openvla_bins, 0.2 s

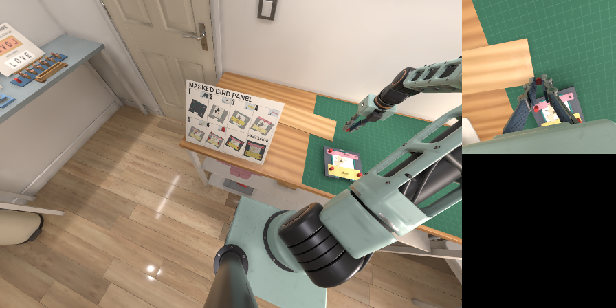R 569 -126 738, 5 35 94, 94 31 -16, 15. Base. Head 20 62. Camera 1515, 0 -47 -88

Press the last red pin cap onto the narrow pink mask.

141 161 109 128 128 128 1 128 128 128 128 128
